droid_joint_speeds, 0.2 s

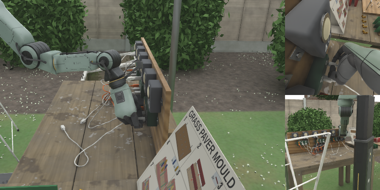R joints 60 45 55 -4 -75 82, 483 -666 129, 60 3 -80, -55 -71 -44, 1, tips 21 42 128, 24 71 131, 8 54 75, -14 52 67. Torso joints 659. Base. Camera -84 -1376 613, 58 72 -38, 79 -62 3

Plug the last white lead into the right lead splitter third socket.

[0.00, 0.00, 0.01, 0.00, 0.00, 0.00, 1.00, 0.000, 0.000, 0.000, 0.000, 0.000, 0.000, 0.000, 0.000, 0.000, 0.000, 0.000, 0.000, 0.000, 0.000, 0.000, 0.00]
